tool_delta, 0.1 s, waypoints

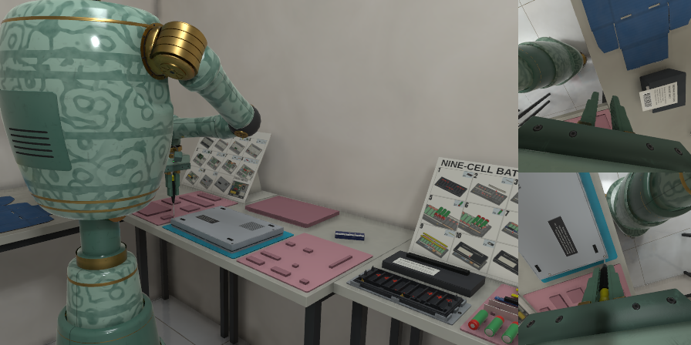R -277 384 1377, 1 100 1, -79 1 -62, 12. L -641 307 1475, 0 100 1, -25 -1 97, 22. Base. Camera 506, 0 22 97, 100 -1 0

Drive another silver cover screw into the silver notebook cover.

R500500500500500465488 L500499500500500500500 B501500500
